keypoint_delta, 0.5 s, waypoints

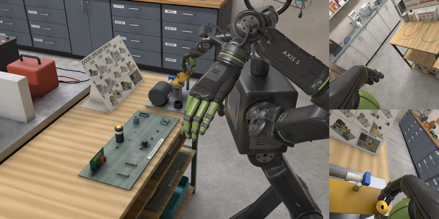R 121 813 1779, -2 100 0, -70 -2 72, 20, tips 16 31 124, 24 66 125, 6 66 125, -10 43 56, -22 42 51. L 85 432 675, 0 100 -1, 74 1 68, 96, tips 15 12 123, 21 -106 124, 4 -106 125, -13 -107 122, -28 -104 102. Base. Camera 939, -1 51 86, 100 1 0

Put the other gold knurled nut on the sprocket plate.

R500501500469499503530501496t501516495i498490497m500493498r500499500l500500500 L500499500 B500500500
